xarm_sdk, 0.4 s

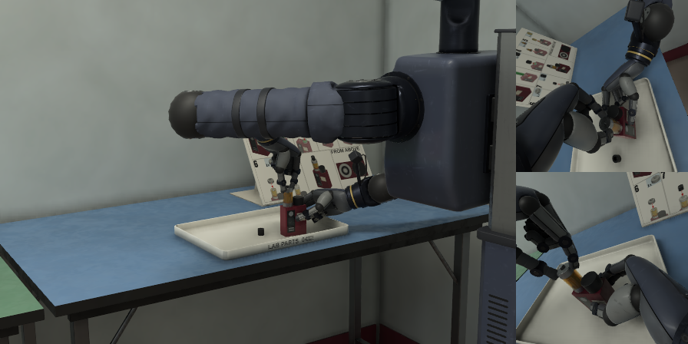R 519 -7 51, 20 88 -43, 97 -23 0, 23, tips 16 27 124, 24 65 126, 6 66 125, -10 43 56, -22 42 51. L 523 16 128, 0 0 -100, -26 97 0, 9, tips 15 -29 124, 15 -63 125, 7 -44 66, -10 -41 58, -21 -40 53. Base. Camera -810 1141 532, 77 -60 -21, -62 -79 -2
right.set_servo_cartesian([519.2, -7.0, 50.9, -179.4, -64.8, 76.5])
right.set_gripper_position(203)
right.move_thumb(15.6, 27.5, 124.2)
right.move_index(23.9, 65.1, 125.8)
right.move_middle(6.1, 65.7, 124.8)
right.move_ring(-9.8, 43.0, 56.0)
right.move_little(-21.8, 42.0, 50.6)
left.set_servo_cartesian([523.5, 15.9, 127.7, -179.9, 0.1, -165.1])
left.set_gripper_position(82)
left.move_thumb(15.1, -29.5, 123.9)
left.move_index(15.1, -63.4, 125.4)
left.move_middle(6.7, -44.1, 65.8)
left.move_ring(-9.6, -41.0, 57.8)
left.move_little(-21.3, -40.2, 52.8)
base.move(0.0, 0.0, 0.0)

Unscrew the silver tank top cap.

right.set_servo_cartesian([519.3, -7.2, 50.7, -179.5, -64.8, 76.5])
right.set_gripper_position(71)
right.move_thumb(19.2, 58.9, 111.7)
right.move_index(21.4, 47.0, 119.7)
right.move_middle(5.8, 52.6, 119.6)
right.move_ring(-10.1, 42.4, 55.8)
right.move_little(-21.1, 41.2, 51.3)
left.set_servo_cartesian([523.4, 16.3, 127.7, -180.0, 0.1, -129.5])
left.set_gripper_position(0)
left.move_thumb(16.4, -45.1, 119.1)
left.move_index(17.9, -46.7, 119.7)
left.move_middle(6.7, -44.6, 63.0)
left.move_ring(-10.1, -41.9, 56.4)
left.move_little(-21.1, -40.7, 51.8)
